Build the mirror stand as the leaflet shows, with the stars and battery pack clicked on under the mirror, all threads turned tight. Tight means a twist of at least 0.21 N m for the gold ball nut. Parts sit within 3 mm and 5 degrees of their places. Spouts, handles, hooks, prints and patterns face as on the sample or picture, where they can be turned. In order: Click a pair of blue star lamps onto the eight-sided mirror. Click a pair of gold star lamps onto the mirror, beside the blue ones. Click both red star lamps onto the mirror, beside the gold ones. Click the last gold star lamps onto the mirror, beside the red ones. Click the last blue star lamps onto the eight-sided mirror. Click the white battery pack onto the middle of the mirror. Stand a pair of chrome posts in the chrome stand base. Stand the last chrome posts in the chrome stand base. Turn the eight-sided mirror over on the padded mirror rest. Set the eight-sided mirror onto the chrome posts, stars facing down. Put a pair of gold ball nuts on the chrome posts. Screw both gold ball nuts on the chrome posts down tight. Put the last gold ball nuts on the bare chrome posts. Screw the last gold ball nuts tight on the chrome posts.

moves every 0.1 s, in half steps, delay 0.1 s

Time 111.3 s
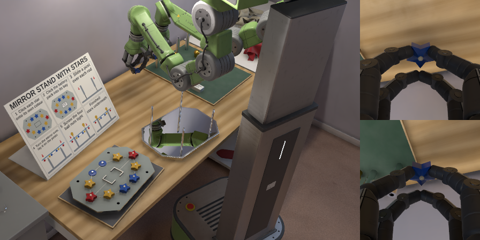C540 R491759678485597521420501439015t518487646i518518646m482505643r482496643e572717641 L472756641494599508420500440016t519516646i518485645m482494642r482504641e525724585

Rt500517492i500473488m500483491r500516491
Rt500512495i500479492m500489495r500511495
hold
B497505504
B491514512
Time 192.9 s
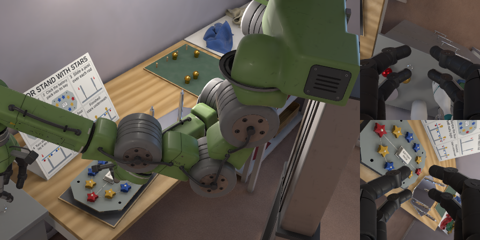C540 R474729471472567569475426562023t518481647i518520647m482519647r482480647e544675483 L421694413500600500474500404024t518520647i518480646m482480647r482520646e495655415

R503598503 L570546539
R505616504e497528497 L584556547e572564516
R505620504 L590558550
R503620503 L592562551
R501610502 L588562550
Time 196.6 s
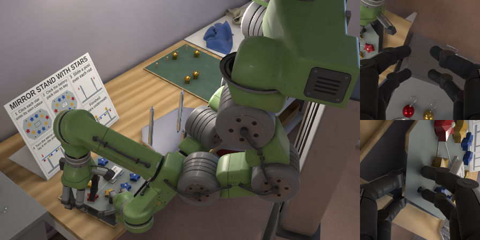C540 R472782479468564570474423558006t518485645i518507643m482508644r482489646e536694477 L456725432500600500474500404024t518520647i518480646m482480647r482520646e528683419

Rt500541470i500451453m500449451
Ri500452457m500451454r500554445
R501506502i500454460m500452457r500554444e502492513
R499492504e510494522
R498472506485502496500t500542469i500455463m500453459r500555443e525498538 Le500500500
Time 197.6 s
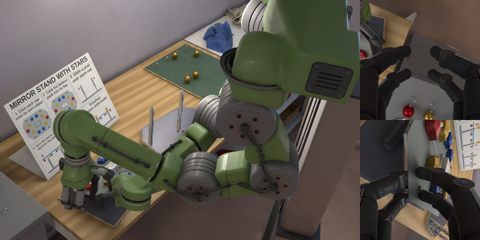C540 R471765482471570565470428563000t518487644i518502642m482505643r482489646e542690486 L455725432500600500474500404024t518520647i518480646m482480647r482520646e529683419

R488416534479502494500
R487418538479504494500
R485418539477504493500t500537472i500457459m500453455
R482420543477502492500
R481422546478502490500
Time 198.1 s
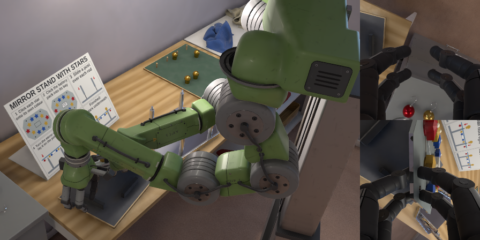C540 R467744491476582552466443575000t518489644i518503643m482504644r482490645e548684497 L455725433500600500474500404024t518520647i518480646m482480647r482520646e529683419

R479420550478502490500
R476422554477502492500e481480522
R475426557477502492500e474486520
R475430559478502490500e463482521
R472430563480502490500e454474522
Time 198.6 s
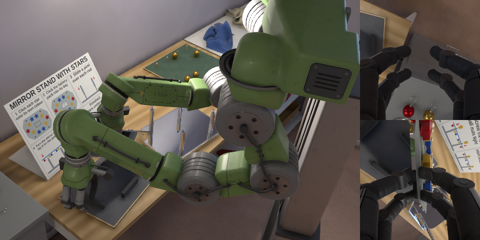C540 R461726506484593533462463585000t518490643i518503643m482505644r482491645e546678504 L455725433500600500474500404024t518520647i518480646m482480647r482520646e529684419

R472438563480502490500
R479452552484502491500t500534474i500455457m500453453
R485464537489500495500t500533476i500454455m500452451r500551446
R494476521t500531477i500452451m500451448r500551445
hold
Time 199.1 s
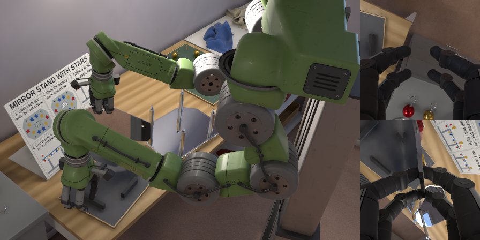C540 R455715519491598518460480589000t518492642i518505645m482506645r482492644e536671510 L455725433500600500474500404024t518520647i518480646m482480647r482520646e529684419

hold
hold
hold
hold
R501496498501500498500
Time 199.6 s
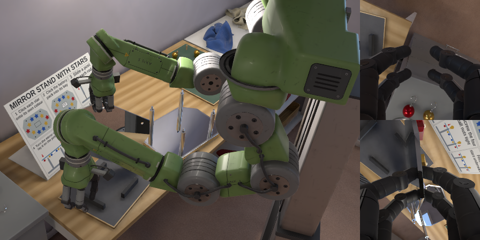C540 R455715519491598519460479589000t518492642i518505644m482506645r482492644e536671510 L455725432500600500474500404024t518520647i518480646m482480647r482520646e529684419

hold
Rt501531478i500453452r500550447
hold
hold
R502492499501504498500
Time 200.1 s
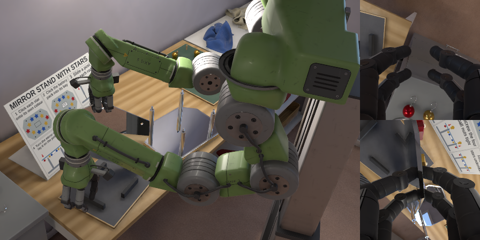C540 R455715519491598519460479589000t519492642i518505645m482506645r482492644e536671510 L455725433500600500474500404024t518520647i518480646m482480647r482520646e529684419

R498490499497510497500
R491484502493520496500
R487480502488530497500
R487482502485540496500t500531479i500453451m500451447
R487486502482548497500e467480515
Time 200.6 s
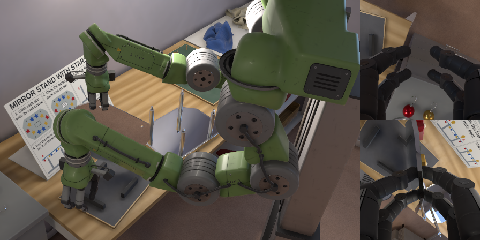C540 R452713519496599513476487596000t519492642i518505644m482506645r482492644e531669511 L455725433500600500474500404024t518520647i518480646m482480647r482520646e529684419

R491490504482556499500e475486516
R497492503484560499500e484496514
R501494502490560499500e489506509 Le500492500
R504492501496560501500
R504492499498562499500
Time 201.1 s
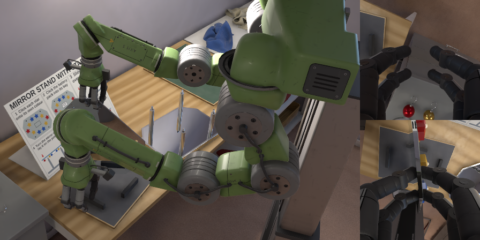C540 R450712519500600501529499596000t518491643i518505644m482506645r482492644e526668514 L455725433500600500474500404024t518520647i518480646m482480647r482520646e529683419

R505494497498562499500
R502494499498562499500
R502494499498562499500
R502494499498562499500
R502494499497562503500
